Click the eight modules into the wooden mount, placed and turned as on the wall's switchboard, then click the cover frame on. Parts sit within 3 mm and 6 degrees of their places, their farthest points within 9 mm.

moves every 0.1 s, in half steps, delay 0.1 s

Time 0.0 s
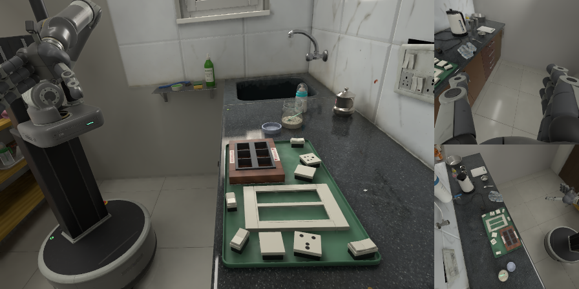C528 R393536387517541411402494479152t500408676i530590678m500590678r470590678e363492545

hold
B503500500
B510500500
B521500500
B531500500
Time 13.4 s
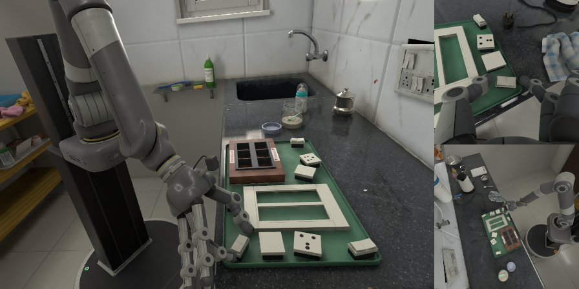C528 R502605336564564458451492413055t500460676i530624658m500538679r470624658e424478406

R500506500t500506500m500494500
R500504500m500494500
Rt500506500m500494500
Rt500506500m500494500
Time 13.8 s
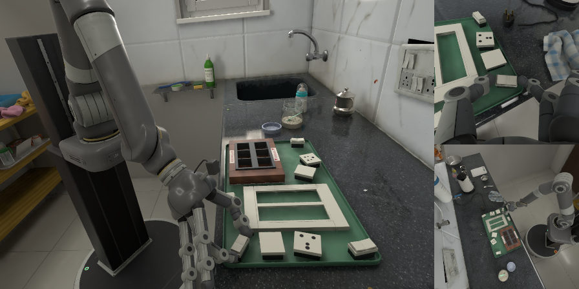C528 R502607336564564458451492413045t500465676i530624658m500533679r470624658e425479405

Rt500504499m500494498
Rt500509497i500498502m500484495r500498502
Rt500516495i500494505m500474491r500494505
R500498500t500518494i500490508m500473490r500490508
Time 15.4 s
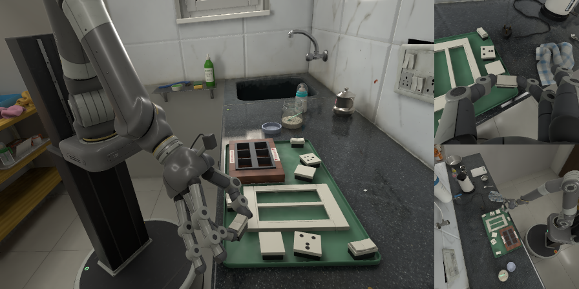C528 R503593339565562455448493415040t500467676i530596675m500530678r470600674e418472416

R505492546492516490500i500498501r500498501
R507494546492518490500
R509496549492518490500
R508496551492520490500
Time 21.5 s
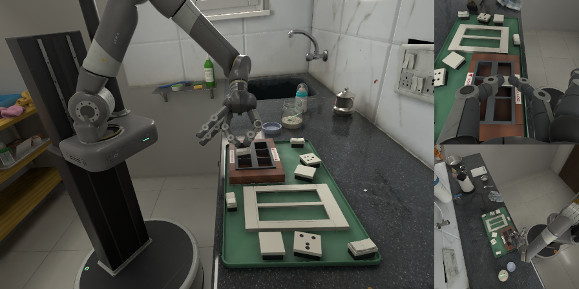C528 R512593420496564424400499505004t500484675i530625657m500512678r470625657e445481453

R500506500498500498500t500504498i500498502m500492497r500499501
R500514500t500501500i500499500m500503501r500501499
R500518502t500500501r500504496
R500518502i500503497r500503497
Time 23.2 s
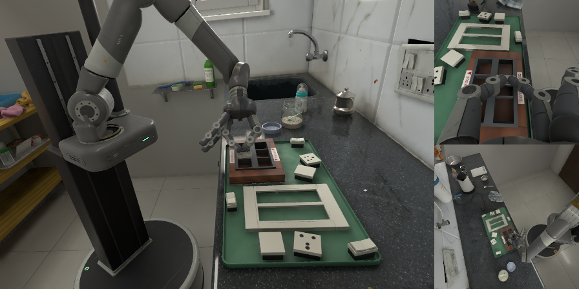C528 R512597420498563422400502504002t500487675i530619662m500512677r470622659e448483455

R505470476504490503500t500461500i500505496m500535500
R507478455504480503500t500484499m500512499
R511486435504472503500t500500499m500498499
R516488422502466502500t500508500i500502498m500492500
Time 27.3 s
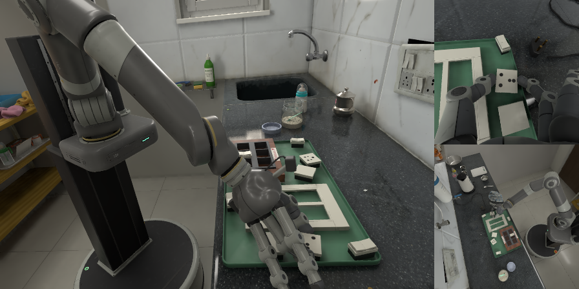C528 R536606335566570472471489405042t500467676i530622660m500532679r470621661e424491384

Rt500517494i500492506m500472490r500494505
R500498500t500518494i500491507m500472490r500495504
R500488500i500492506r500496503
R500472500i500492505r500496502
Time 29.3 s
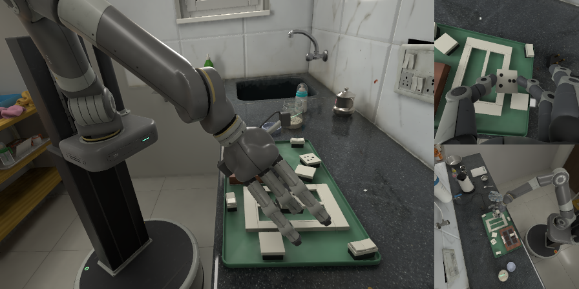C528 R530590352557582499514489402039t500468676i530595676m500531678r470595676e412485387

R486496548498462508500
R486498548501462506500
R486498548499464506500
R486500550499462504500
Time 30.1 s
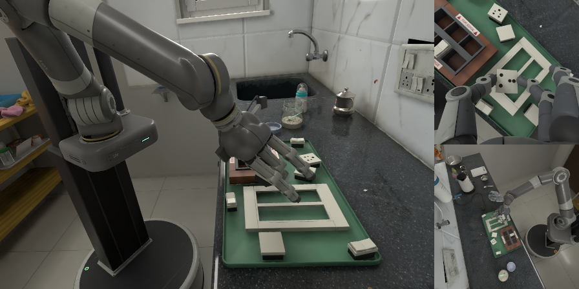C528 R523590374544586526566488426039t500468676i530595676m500531678r470595676e406488381

R486506548507464497500
R487506544507464497500
R487508544507464495500e495534464
R487508544509464496500e497540463
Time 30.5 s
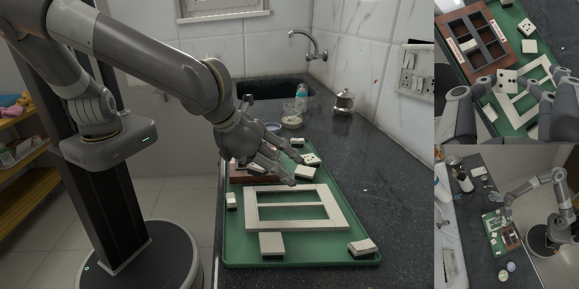C528 R519591385537583541584489448039t500468676i530595676m500531678r470595676e405494375

R487508544511464496500
R489510545511464494500
R489510543513466495500
R487512542515466497500
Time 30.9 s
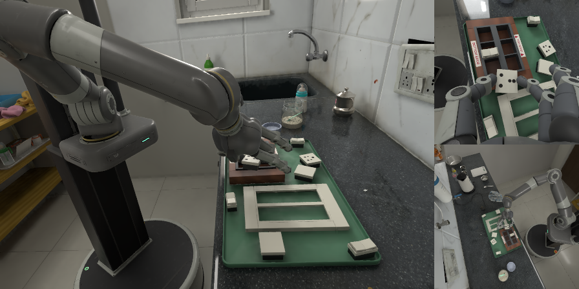C528 R516593396527578556595488472039t500468676i530595676m500531678r470595676e407503367

R490512541515466499500
R493510533513472498500
R495508524511482498500
R495504513506490499500
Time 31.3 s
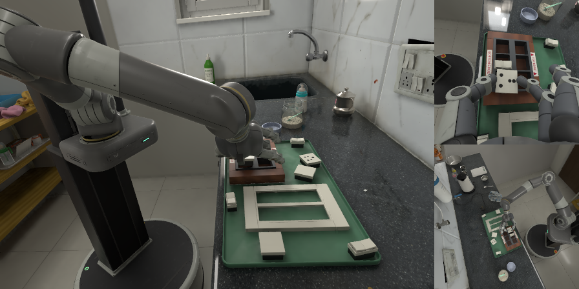C528 R513595404514571569599488493039t500468676i530595676m500531678r470595676e412511363

hold
hold
hold
R500502498
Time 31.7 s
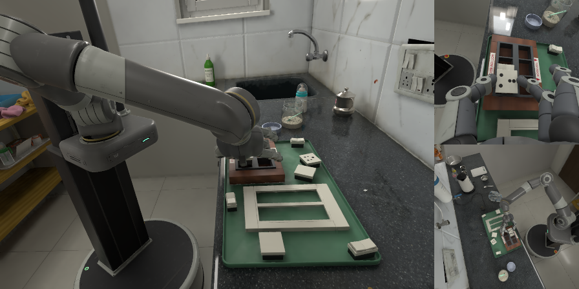C528 R513596405512570570599488496039t500468676i530595676m500531678r470595676e413512362

R498504498500500502500
R498512500
R500518500
R500514500
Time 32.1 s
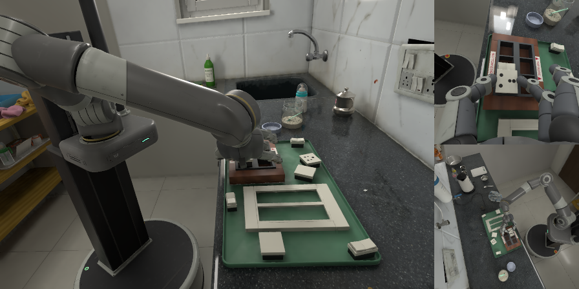C528 R513598405511570570599489496039t500468676i530595676m500531678r470595676e413513362

hold
hold
hold
R500500500502500500500t500509498m500485496
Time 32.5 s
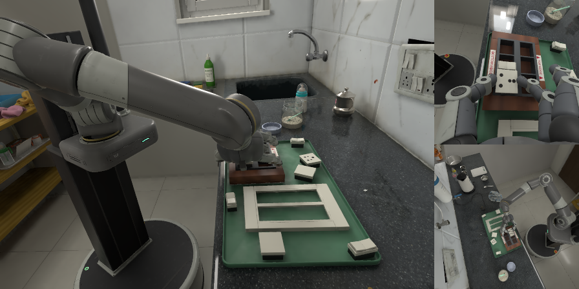C528 R513599405511570570599489496039t500468676i530595676m500531678r470595676e413513362

R500500500504500501500t500501500m500499500
Rt500498500m500501500
Rt500497500m500502500
Rt500496500m500503500
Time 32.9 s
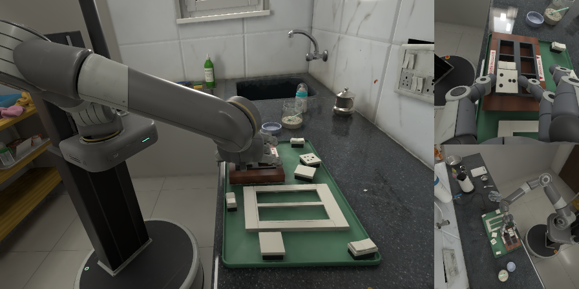C528 R513599405511569571599489496044t500466676i530595676m500534678r470595676e414514361

R500496500t500493500i500509496m500506500r500509496
R500482500498500500500i500517491m500504500r500516492
R500468500496502499500t500505500i500528481m500495500r500528482
R498472500498508502500t500505500m500495500
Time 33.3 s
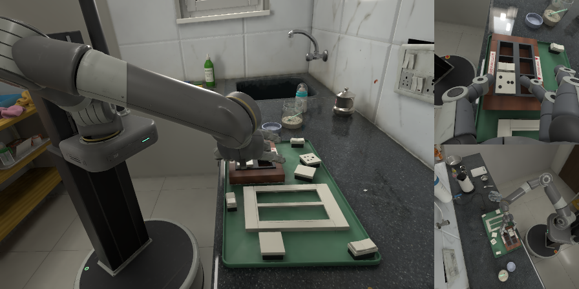C528 R513595405511570570599489495052t500462676i530611667m500537678r470611668e413511363

R498484498500514502500t500505500m500495500
R498494498502520502500t500505500m500495500
R498500498501524504500t500505500m500495500
R498500498501524504500t500505500m500495500
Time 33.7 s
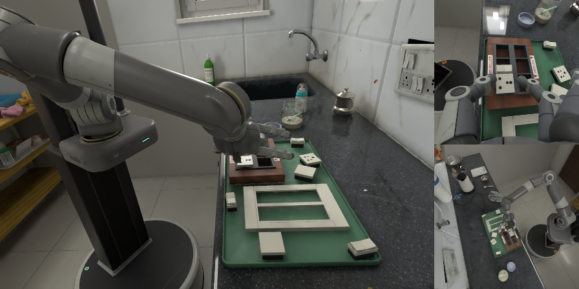C528 R513593404520571568598491481038t500468676i530624657m500530678r470624657e408507365

R498500498501526504500t500505500m500495500e473486505
R496500497501526504500t500505500m500495500
R496502497501524504500t500505500m500495500
R498502498503524505500t500505500m500495500
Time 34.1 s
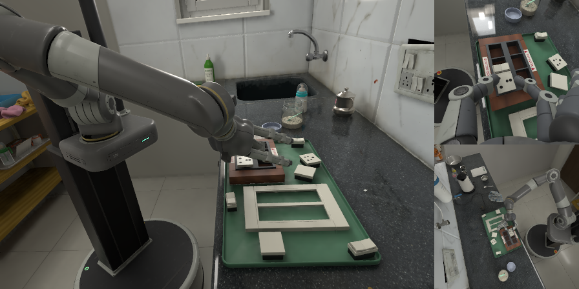C528 R512593403530571564592495462027t500474676i530624657m500524678r470624657e402503366

R498502498503526505500t500505500m500495500
R496502497502526502500t500505500m500495500
R496502497502524502500t500505500m500495500
R498502500504520503500t500505500m500495500
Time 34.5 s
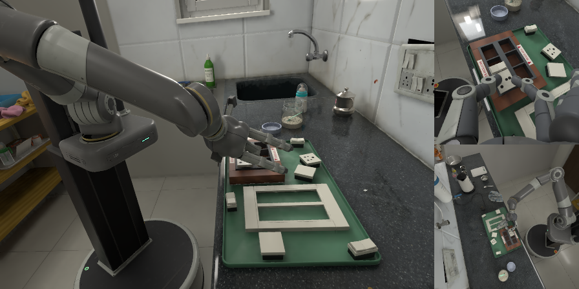C528 R512594403540571558583499445016t500479676i530624657m500518678r470624657e397499369

R498500498502516502500t500505500m500494500
Rt500502500m500497499
Rt500507498i500498502m500489496r500497503
Rt500502499i500500501m500496498r500501500
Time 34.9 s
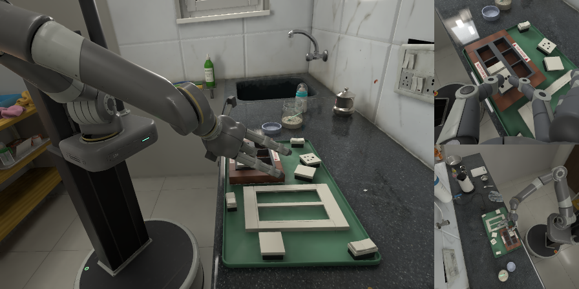C528 R512594402543571556579500439005t500484676i530624657m500512677r470624658e396497371

Rt500508497i500498503m500488496r500496503
R500502502t500502499i500500501m500499500r500501499
R500508502t500507498i500497503m500492497r500498501
R500514500t500498501i500501498m500506502r500503497
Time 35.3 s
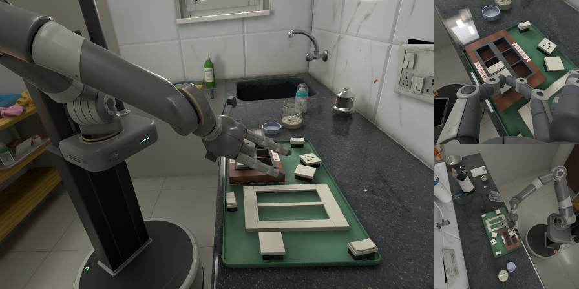C528 R512595403543571556579500439000t500487674i530622659m500507676r470620661e396497371

R500516500i500502498r500505496
R500516500t500498501m500505502r500503497
R500514502r500503497
R502514502r500505496
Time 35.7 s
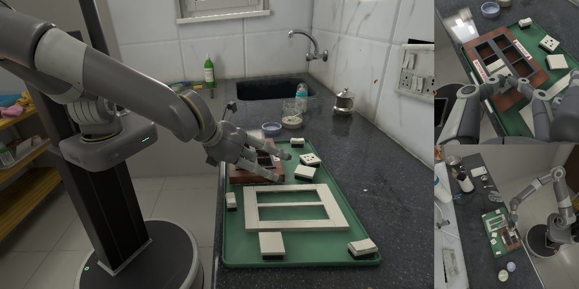C528 R512598403543571556579500439003t500486675i530625657m500512678r470618663e397499369

R502518502500500500500r500503497
R504524501
R504528501t500497502r500505496
R504534501m500499500r500507493
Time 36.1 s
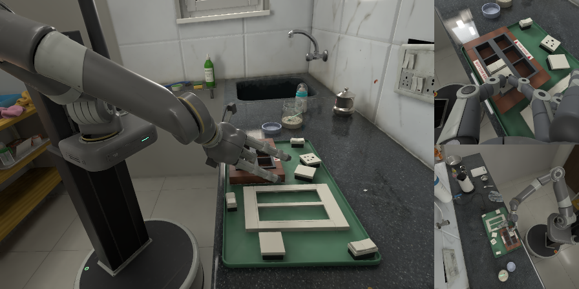C528 R512598403543570557579501439002t500487674i530625657m500513678r470617664e397500368

Rt500502500i500497503m500491497r500506495
R504534501t500507498i500493506m500483493r500499500
Rt500512495i500493506m500476488r500495504
Ri500492506m500481491r500492506
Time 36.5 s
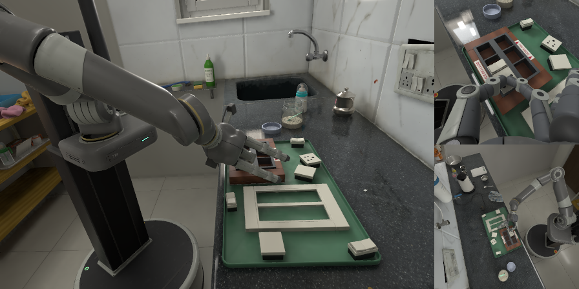C528 R512598404543569558579502439000t500490672i530619662m500507676r470616664e398501368

R507528495t500508498i500494505m500484492r500497502
R505502495t500499501i500498501m500495497r500503498
R507476493t500481504i500505496m500517502r500510492
R515470495494500499500t500471503i500509492m500532502r500509493
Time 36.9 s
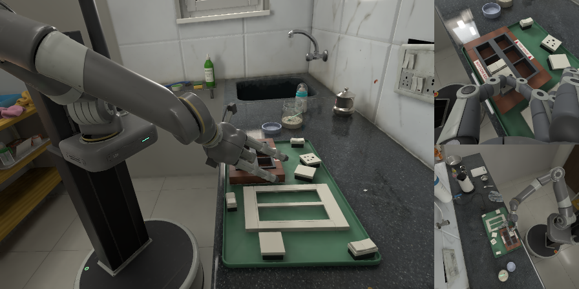C528 R513597403543570557579501439000t500486674i530614666m500509676r470613667e397499370

R524480495492498500500t500471502i500512490m500531502
R536492491491496504500m500520501r500505496
R543494488491496504500i500505496r500505496
R545494489491496504500r500505496
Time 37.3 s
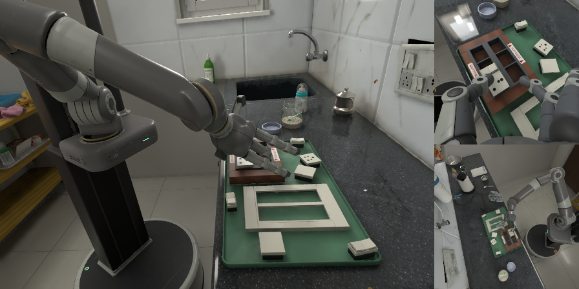C528 R520593401540575553581499441057t500459676i530625657m500539678r470616664e405496373

R545496489489498504500r500505496
R545498489489498504500r500505496
R545498491489496504500r500505495
R545500491489496504500r500504496
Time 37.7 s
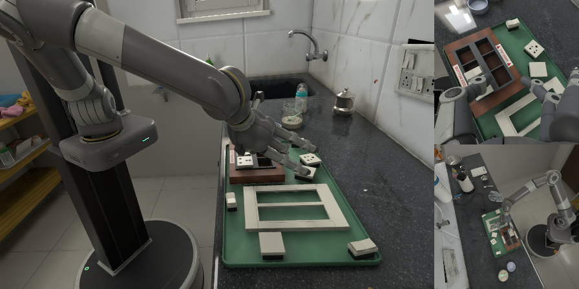C528 R530593399536580548583497444060t500457676i530624657m500540678r470621660e416496375

R545504489489498504500r500504496
R545504489489498504500r500503497
R545504489489496504500
R545506491489496504500
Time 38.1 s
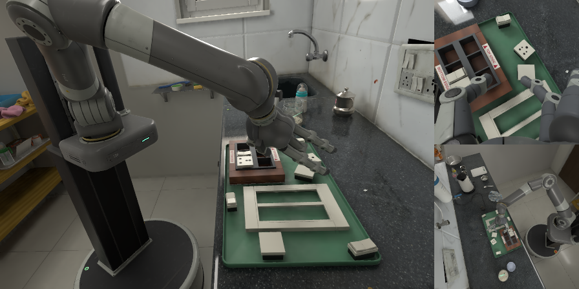C528 R540594396532585543584496446060t500457676i530624657m500540678r470620661e427498378

R545508491489498502500r500503497
R545508491489498502500r500503497
R543508490489498504500r500503497
R535508491491498502500r500503497e536520505
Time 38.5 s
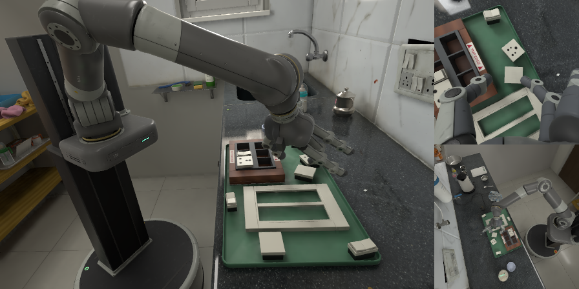C528 R550596394528588537586494449060t500457676i530624657m500540678r470618663e438502381

R526506493494498501500r500503497
R513504496
Rr500505496
Rr500506495
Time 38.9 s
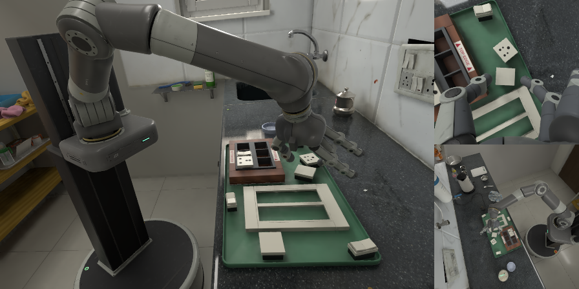C528 R553597394528590535586493450060t500457676i530624657m500540678r470616665e441504382

R498498498
R500502500r500505496
R504518503r500505496
R505536505r500505496
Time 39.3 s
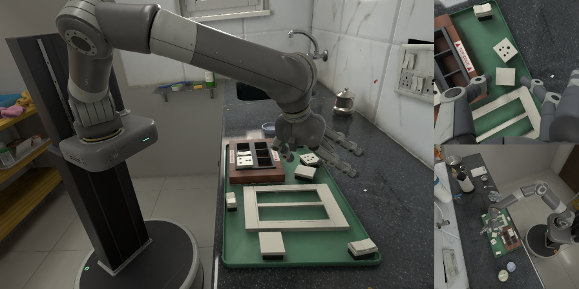C528 R554598394528590535586493450060t500457676i530624657m500540678r470622660e441505381

R505538505r500503497
R501528504
R500518502
R500512502t500504500m500496500
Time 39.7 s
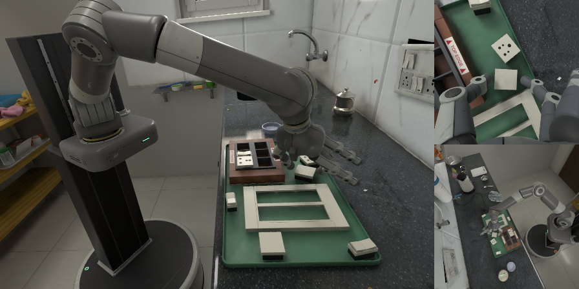C528 R554605394528590535586493450060t500457676i530624657m500540678r470624657e443507380

R500508500t500505500m500495500
R500504500m500495500
Rt500505500m500495500
Rt500505500m500495500
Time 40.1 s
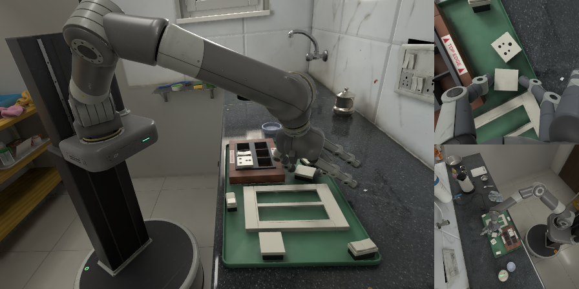C528 R554606394528589535586493450050t500462676i530624657m500535678r470624657e443508380

Rt500505500m500495500
Rt500503500m500494499r500499501
Rt500509498i500496503m500484496r500494505
R500498500t500515496i500493506m500475492r500493506
R500486500t500517495i500493506m500474491r500492506
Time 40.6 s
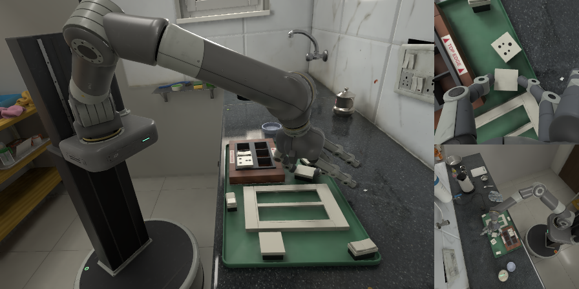C528 R554606394528590535586493450045t500464676i530621660m500532678r470620661e443508380

R500470500t500519495i500492506m500473491r500492506
R500444500i500492506r500492506
R500428500i500492506r500492505
R500450500i500492505r500492505
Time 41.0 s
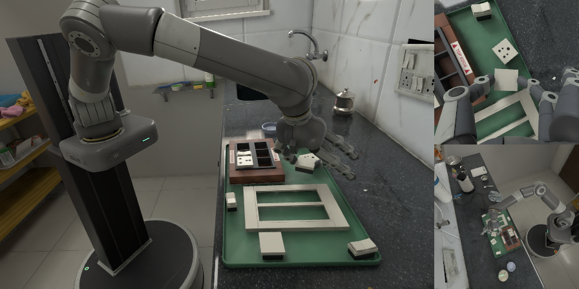C528 R554595394528589535586493449044t500464676i530612667m500532678r470611668e441503383

R500484500i500492505r500492505
Ri500494504r500492505
Ri500493504r500492505
R498500502500502500500i500495502r500493503
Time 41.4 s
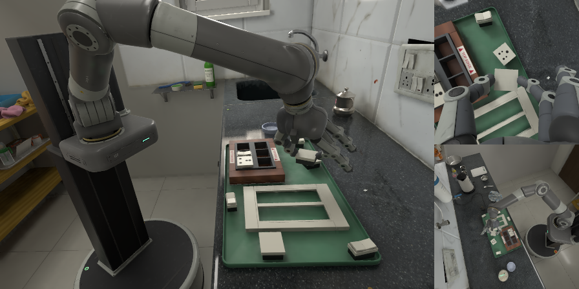C528 R554593394528590535586493450044t500464676i530603673m500532678r470601674e441502384

R491500506500510500500i500498501r500496502
R483498515500518500500i500498501r500497501
R475494524500526500500i500496502r500497501
R470494527500532502500i500497501
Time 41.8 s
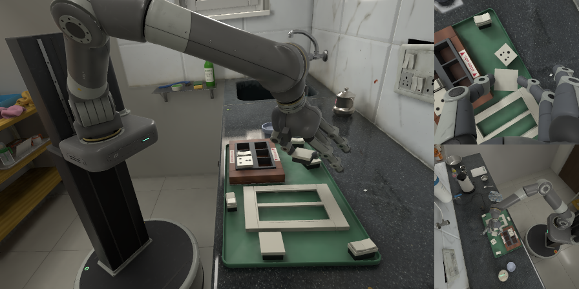C528 R551592397532590531579493439044t500464676i530599675m500532678r470596676e437496387

R470496527500534502500e464452536
R470496527500534500500i500498501
R470498529500532500500
R469500531500532500500
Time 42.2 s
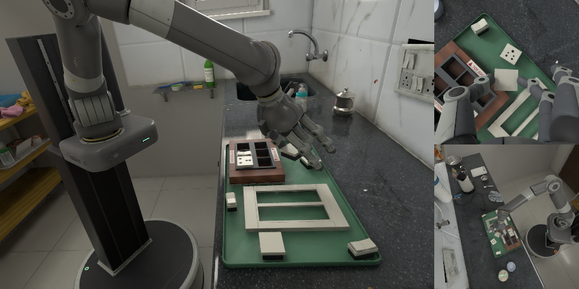C528 R544592403539590521560493420044t500464676i530596676m500532678r470594676e429485396

R472502529500532500500
R470502527500532502500
R470502529500532502500
R470504529498534500500
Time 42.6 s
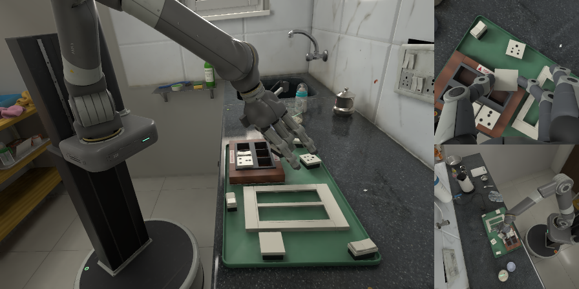C528 R538592409542590511538493408044t500464676i530595676m500532678r470594676e425477409

R470506529498534500500
R470506529500534500500
R472508527500532502500
R472508527500532502500
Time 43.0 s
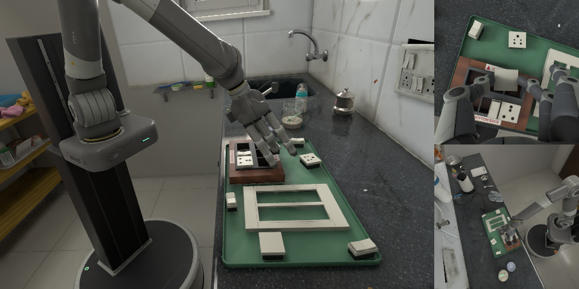C528 R531594415544590499512493401044t500464676i530595676m500532678r470594676e422472423

R477506524500528500500
R482504517500520500500
R490504508500510500500
hold
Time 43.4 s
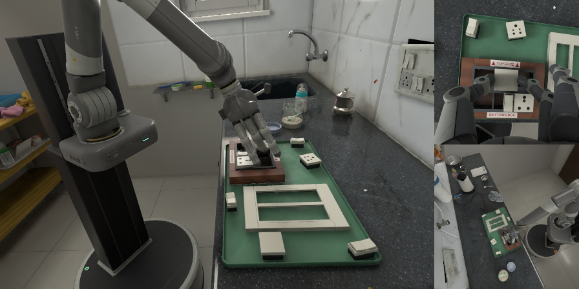C528 R527595419544590492497493400044t500464676i530595676m500532678r470594676e421470431

hold
hold
R502502498
R504504499
R502512498
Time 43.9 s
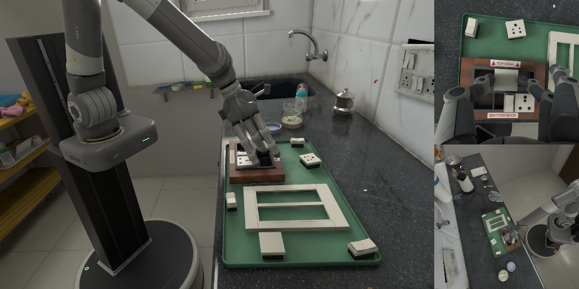C528 R527596418543590492497493400044t500464676i530595676m500532678r470594676e421470430

R500518500
R500518502
R500514500
R498508498
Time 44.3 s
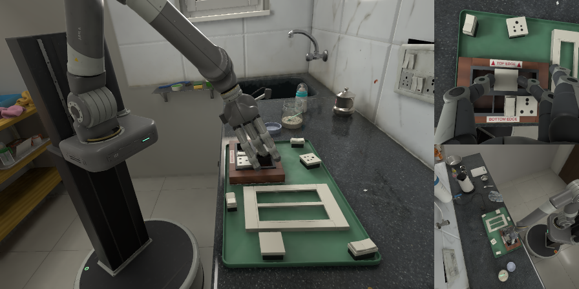C528 R527599418543590492497493400044t500464676i530595676m500532678r470594676e424471430

hold
R500500500
hold
Rt500514496m500480494
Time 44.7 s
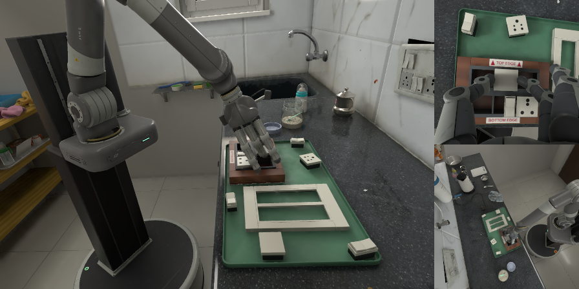C528 R527600418543590492497493400044t500464676i530595676m500532678r470594676e424471430

Rt500505499m500493499
R500500500498500498500t500499500m500501500
Rt500498500m500502500
R498500500500500498500t500497500m500503500
